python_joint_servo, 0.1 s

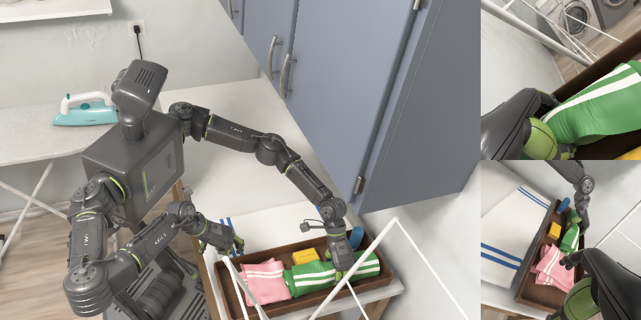R joints 110 49 -101 138 69 -62 62, 367 -86 166, 0 0 -100, 82 57 0, 94, tips 15 -7 124, 24 102 125, 7 102 126, -10 40 66, -22 39 60. L joints 81 15 -89 42 99 -48 -23, 682 88 36, -1 0 -100, -73 69 0, 41, tips 17 -18 124, 23 -74 125, 6 -75 125, -10 -43 56, -22 -42 51. Torso joints 424. Base. Camera 735 -733 1228, -32 66 -68, 88 47 4
right.servo_j([1.914, 0.860, -1.768, 2.409, 1.200, -1.089, 1.089])
right.gripper.move(0.094)
right.move_thumb(0.015, -0.007, 0.124)
right.move_index(0.024, 0.102, 0.125)
right.move_middle(0.007, 0.102, 0.126)
right.move_ring(-0.010, 0.040, 0.066)
right.move_little(-0.022, 0.039, 0.060)
left.servo_j([1.409, 0.270, -1.549, 0.732, 1.724, -0.833, -0.398])
left.gripper.move(0.041)
left.move_thumb(0.017, -0.018, 0.124)
left.move_index(0.023, -0.074, 0.125)
left.move_middle(0.006, -0.075, 0.125)
left.move_ring(-0.010, -0.043, 0.056)
left.move_little(-0.022, -0.042, 0.051)
torso.move(0.424)
base.move(0.000, 0.000, 0.000)

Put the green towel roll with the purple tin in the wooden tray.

right.move_little(-0.021, 0.039, 0.060)
left.servo_j([1.412, 0.272, -1.548, 0.735, 1.723, -0.836, -0.396])
left.gripper.move(0.052)
left.move_thumb(0.015, -0.011, 0.124)
left.move_index(0.024, -0.084, 0.125)
left.move_middle(0.006, -0.084, 0.125)
left.move_ring(-0.010, -0.041, 0.064)
left.move_little(-0.021, -0.040, 0.056)
